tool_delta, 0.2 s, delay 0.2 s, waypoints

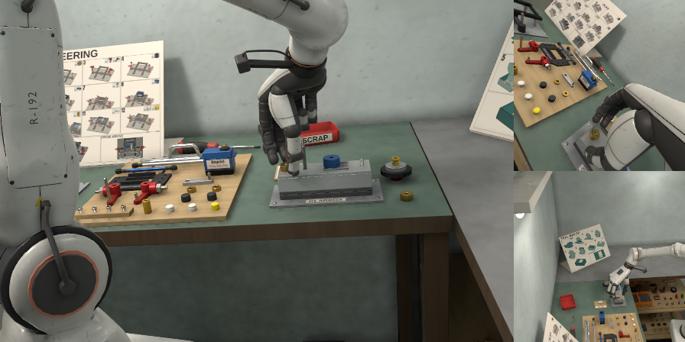R 15 324 949, -1 100 1, -29 -2 96, 50, tips 21 29 176, 34 100 178, 9 101 178, -14 58 88, -31 56 80. Base. Camera 400, -4 34 94, 99 11 0

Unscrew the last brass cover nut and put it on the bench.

R499502497500498533497t500503500m500499500r500500503l500501503 B500500500
